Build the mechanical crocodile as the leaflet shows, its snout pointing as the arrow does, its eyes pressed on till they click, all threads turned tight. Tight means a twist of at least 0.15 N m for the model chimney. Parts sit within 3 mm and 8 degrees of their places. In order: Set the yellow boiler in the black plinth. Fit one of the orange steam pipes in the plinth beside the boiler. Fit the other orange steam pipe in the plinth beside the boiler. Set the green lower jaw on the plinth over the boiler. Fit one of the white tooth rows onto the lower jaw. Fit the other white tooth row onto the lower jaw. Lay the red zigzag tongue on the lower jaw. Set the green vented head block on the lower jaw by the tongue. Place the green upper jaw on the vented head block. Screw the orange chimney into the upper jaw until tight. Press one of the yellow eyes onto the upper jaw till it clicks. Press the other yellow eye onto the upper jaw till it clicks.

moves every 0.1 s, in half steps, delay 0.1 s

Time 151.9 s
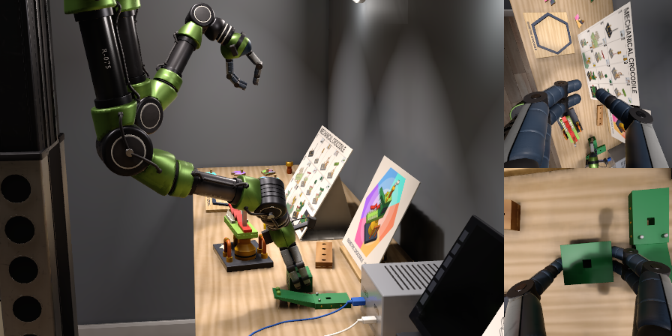C513 R521654629534594503509500400062t500459646i512539647m488539647e430566581 L491551754531591526594473482020t500519646i512482646m488483647e418566695

R497464499t500521495i500482497m500482497
R499444498
R499434498t500520496
R497444497
R497464499
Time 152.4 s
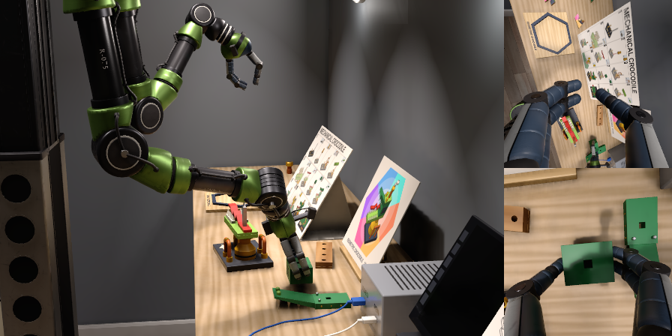C513 R521647629534594503509500400060t500461645i512539647m488539647e427566580 L491551754531591526594473482020t500519646i512482646m488483647e418566695

hold
hold
hold
hold
R488472509502498499500
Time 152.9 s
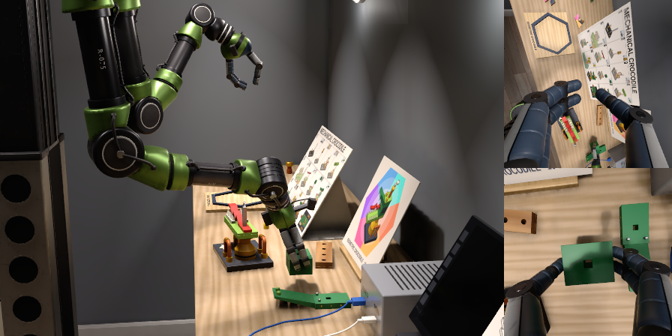C513 R521642629534594503509500400060t500461645i512539647m488539647e426566579 L491551754531591526594473482020t500519646i512482646m488483647e418566695

R476444522507494502500
R458416542512492504500
R447400557515488505500
R436392569515488507500
R432392575515486507500
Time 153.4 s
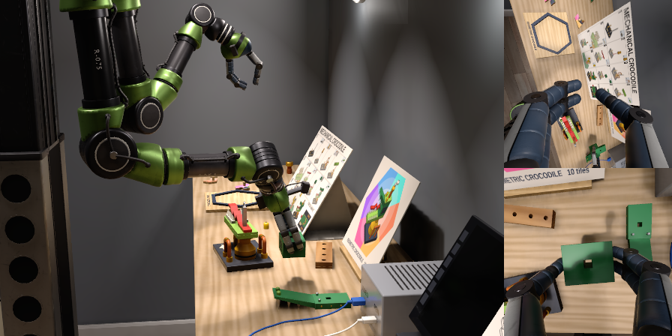C513 R516631635532594509513505401060t500461645i512539647m488539647e422566578 L491551754531591526594473482020t500519646i512482646m488483647e418566695

R430396580513488506500
R427400583508488505500
R424408587499488503500
R421416590492490497500
R424436587486492492500
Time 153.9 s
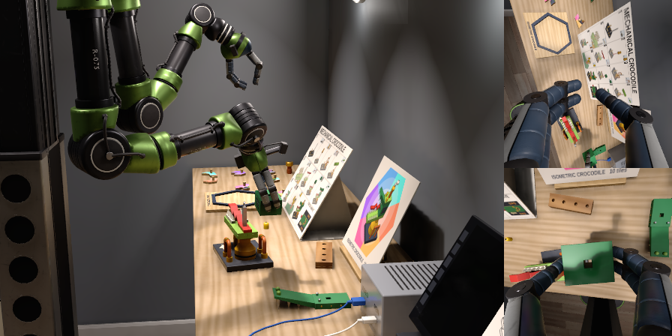C513 R503612650528594518520513403060t500461645i512539647m488539647e419566576 L491551754531591526594473482020t500519646i512482646m488483647e418566695

R429460578483494489500
R442492563483496489500
R459518545488498492500
R476532526494498496500
R485536512497498499500
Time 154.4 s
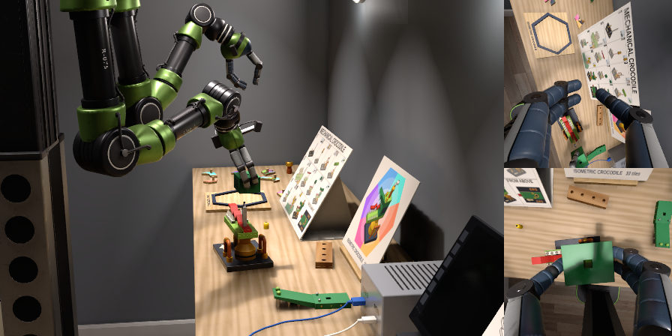C513 R489604668533594508525500403060t500461645i512539647m488539647e422566580 L491551754531591526594473482020t500519646i512482646m488483647e418566695

R493526503
hold
hold
hold
hold
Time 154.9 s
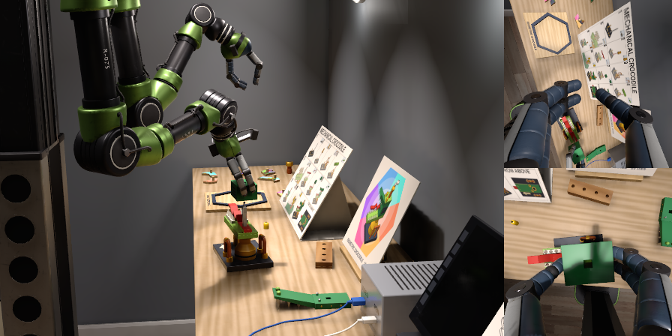C513 R488609670534594507526498403060t500461645i512539647m488539647e422566580 L491551754531591526594473482020t500519646i512482646m488483647e418566695

R497500497
R499504496499500498500
R499508496
R499510496
R497510497
R497510499
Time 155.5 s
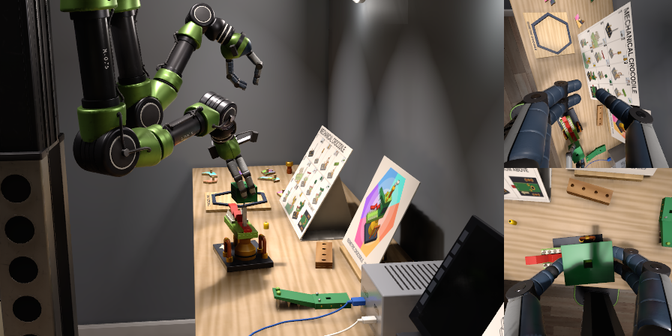C513 R488610669534594507526498404060t500461645i512539647m488539647e422566580 L491551754531591526594473482020t500519646i512482646m488483647e418566695

R497512499
R499512498
R499510498
R499510496
R497510497
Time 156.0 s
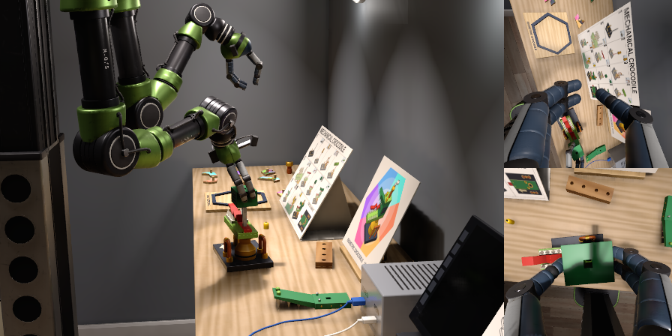C513 R488613670534594507526498404060t500461645i512539647m488539647e422566580 L491551754531591526594473482020t500519646i512482646m488483647e418566695

R497512497
R497512499
R497512499
R499508498
hold
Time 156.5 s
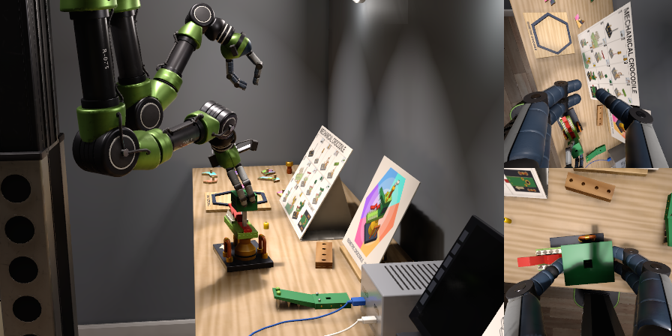C513 R488616670534594507526498404060t500461645i512539647m488539647e421566579 L491551754531591526594473482020t500519646i512482646m488483647e418566695

hold
hold
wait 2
R497512497
R497528497
R497542497
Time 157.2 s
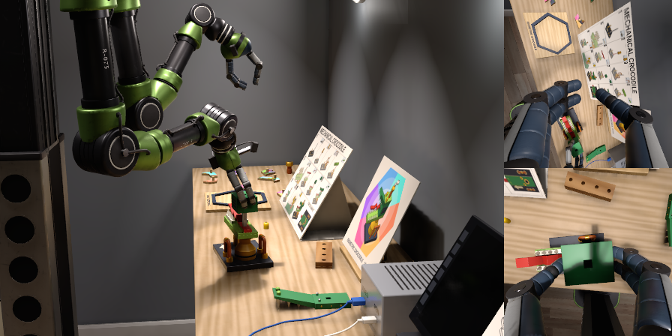C513 R488617669534594507526498404060t500461645i512539647m488539647e421566579 L491551754531591526594473482020t500519646i512482646m488483647e418566695

R499544498
R497540499
R497534499
R497524499
R499518496
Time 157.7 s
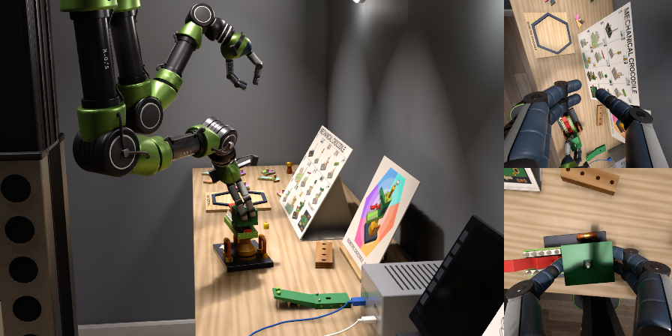C513 R488625670534594507526498404060t500461645i512539647m488539647e422566580 L491551754531591526594473482020t500519646i512482646m488483647e418566695

hold
hold
R497500499
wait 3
Rt500510499i500491499m500491499
Rt500499500i500499500m500499500
Rt500498500i500501500m500501500
Rt500498500i500503500m500503500
Rt500497500i500504500m500504500
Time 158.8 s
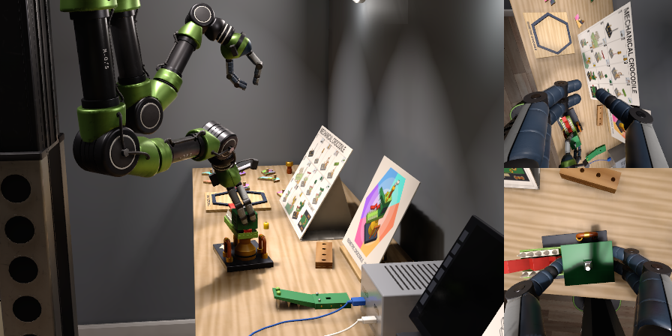C513 R488628669534594507526498404064t500459645i512540647m488540647e422566580 L491551754531591526594473482020t500519646i512482646m488483647e418566695

Rt500494500i500507500m500507500
Ri500505500m500505500
Rm500503500
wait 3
R499498498t500498501
R499486498
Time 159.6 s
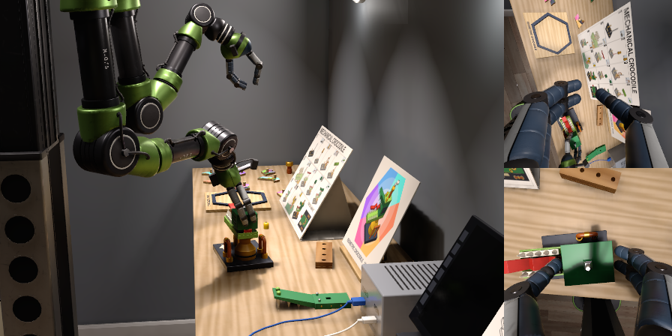C513 R488628669534594507526498404075t500454645i512546647m488546647e422566580 L491551754531591526594473482020t500519646i512482646m488483647e418566695

R499462498
R497436499
R497414497t500501500
R497408497
R497418497
